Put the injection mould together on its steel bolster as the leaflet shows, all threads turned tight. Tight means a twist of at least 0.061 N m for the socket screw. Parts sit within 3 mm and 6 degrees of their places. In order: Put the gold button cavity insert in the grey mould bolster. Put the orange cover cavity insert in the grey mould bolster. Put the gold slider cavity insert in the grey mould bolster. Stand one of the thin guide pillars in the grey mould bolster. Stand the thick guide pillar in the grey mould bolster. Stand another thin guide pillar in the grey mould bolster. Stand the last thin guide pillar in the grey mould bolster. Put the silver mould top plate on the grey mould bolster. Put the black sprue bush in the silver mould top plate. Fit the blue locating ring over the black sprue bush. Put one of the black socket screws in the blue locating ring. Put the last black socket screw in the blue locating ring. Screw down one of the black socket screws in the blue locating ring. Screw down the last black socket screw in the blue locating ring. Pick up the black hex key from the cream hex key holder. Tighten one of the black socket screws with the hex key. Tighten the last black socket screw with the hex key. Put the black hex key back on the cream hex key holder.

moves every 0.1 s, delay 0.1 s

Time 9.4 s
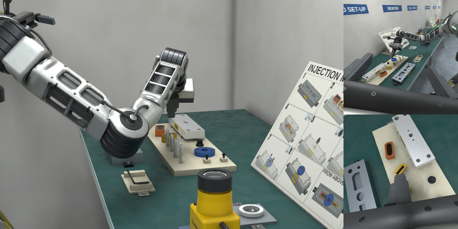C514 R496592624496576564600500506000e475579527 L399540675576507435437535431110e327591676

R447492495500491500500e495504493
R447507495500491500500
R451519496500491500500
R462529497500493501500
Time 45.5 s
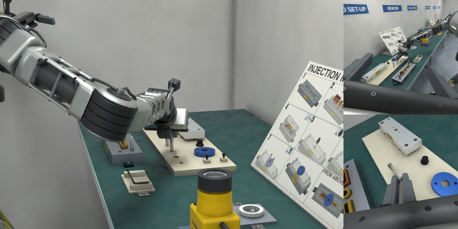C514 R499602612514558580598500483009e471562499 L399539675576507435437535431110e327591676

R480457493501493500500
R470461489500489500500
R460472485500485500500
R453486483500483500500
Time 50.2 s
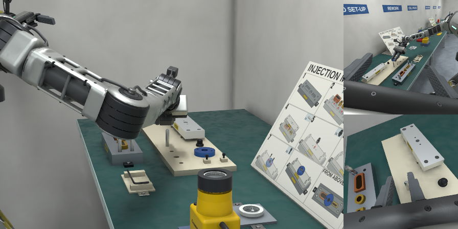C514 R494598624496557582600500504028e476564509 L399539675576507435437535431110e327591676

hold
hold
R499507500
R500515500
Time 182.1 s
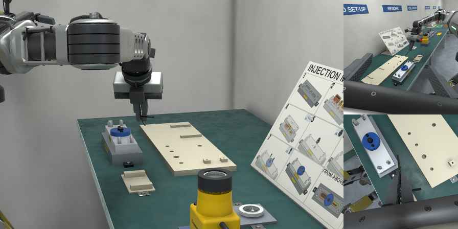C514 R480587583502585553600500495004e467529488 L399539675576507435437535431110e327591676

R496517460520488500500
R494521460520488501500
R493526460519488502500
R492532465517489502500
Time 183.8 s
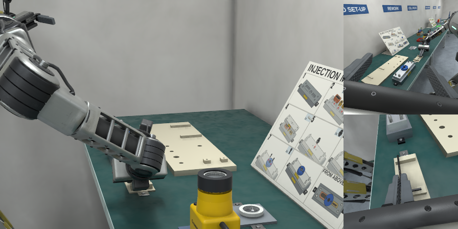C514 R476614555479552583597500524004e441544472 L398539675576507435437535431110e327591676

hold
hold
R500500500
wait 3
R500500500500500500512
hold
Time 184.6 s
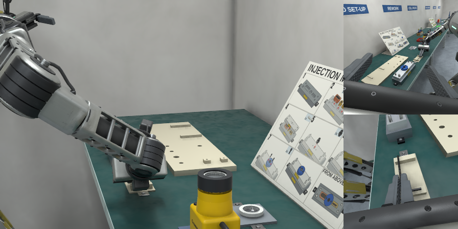C514 R476614555479552583597500524004e441544472 L399539675576507435437535431110e327591676

hold
hold
R500497500
R500489500e495498498
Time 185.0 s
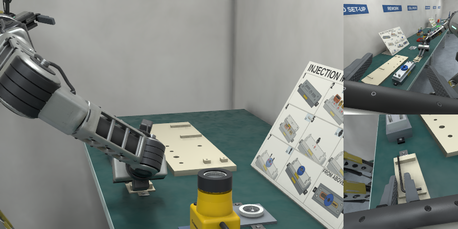C514 R476614555479552583597500524016e441544472 L399539675576507435437535431110e327591676

R499480498500501500500e487495495
R498470495499505500500e474492491
R496464491498509499540
R494464486496513499540
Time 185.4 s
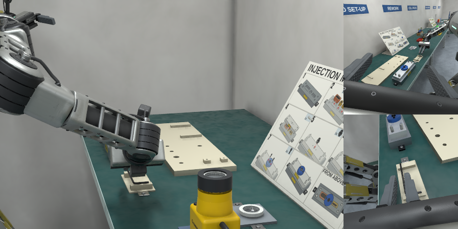C514 R476604553484553583598500519016e435542470 L399540675576507435437535431110e327591676

R494469485496515500540
R496477488497513500500
R497486492499508500500
R499494496
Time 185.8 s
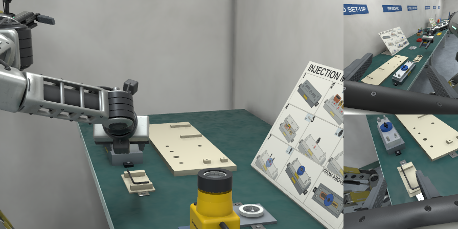C514 R473592547500558582600500500059e416538467 L398539675576507435437535431110e327591676

hold
R500500501500500500500
R500500501
hold
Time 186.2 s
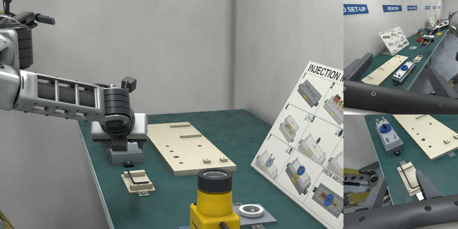C514 R473591547502557582600500498059e413538467 L399539675576507435437535431110e327591676

hold
R500500500
hold
hold
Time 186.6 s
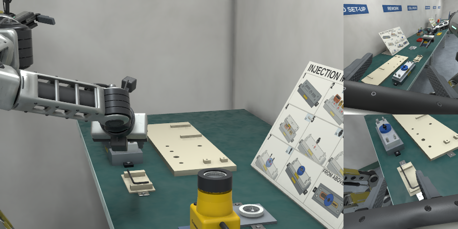C514 R473591547502557582600500498059e413538467 L399539675576507435437535431110e327591676

hold
hold
hold
hold
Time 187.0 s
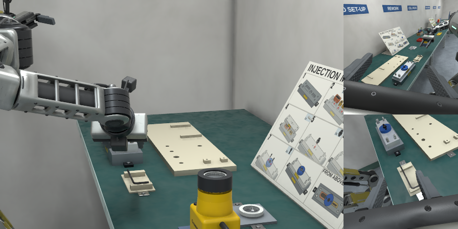C514 R473591547502557582600500498059e413538467 L399539675576507435437535431110e327591676

done
